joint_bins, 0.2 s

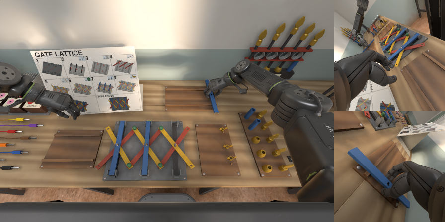R joints 70 30 -88 36 127 -64 -105, 627 -237 28, 17 1 -99, -4 100 0, 28, tips 12 19 104, 20 60 105, 5 60 105, -9 33 56, -18 33 50. L joints 98 81 -112 98 127 -69 -85, 413 362 150, 0 0 -100, 0 100 0, 20, tips 13 -23 104, 20 -56 105, 6 -56 105, -8 -34 56, -18 -33 50. Torso joints 738. Base. Head 0 55. Camera 126 1 597, 57 0 -82, 0 -100 0

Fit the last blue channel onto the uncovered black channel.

128 124 129 119 129 125 125 62 129 132 128 128 125 128 128 124 128 128 128 128 128 128 128 128 128 128 128 128 128 128 65 128 128 128 128 128 128 128 128 128 128 128 128 128 128 128 128 128 128 128 128 128
